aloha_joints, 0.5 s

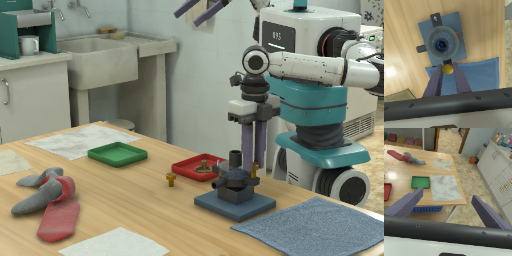R joints 99 124 -37 144 -63 74 19, 300 -362 394, 84 7 -54, 14 -98 10, 128. L joints 85 72 -78 100 -90 98 -47, 437 411 131, 0 0 -100, -96 -27 0, 27. Torso joints 392. Base. Camera 1131 1722 668, -36 -89 -29, -93 38 -1
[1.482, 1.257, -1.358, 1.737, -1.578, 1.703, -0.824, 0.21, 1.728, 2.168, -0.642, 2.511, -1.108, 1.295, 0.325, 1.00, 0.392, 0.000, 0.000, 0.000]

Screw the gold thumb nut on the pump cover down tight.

[1.448, 1.254, -1.319, 1.735, -1.584, 1.712, -2.014, 0.15, 1.727, 2.167, -0.640, 2.511, -1.109, 1.296, 0.326, 1.00, 0.392, 0.000, 0.000, 0.000]
